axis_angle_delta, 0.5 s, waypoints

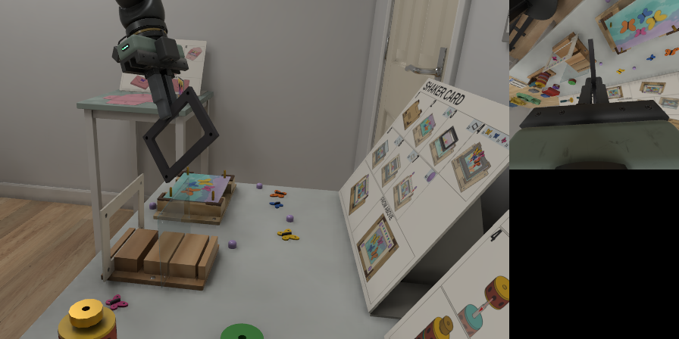R 464 -288 201, -36 -36 -86, 86 -48 -16, 7. Base. Camera -217 -504 342, 94 9 -32, 11 -99 5

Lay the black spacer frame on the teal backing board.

position: 3.9 0.6 -2.6; rotation: -0.16 0.70 0.69 33.8; gripper: 0.0
base: 0.0 0.0 0.0
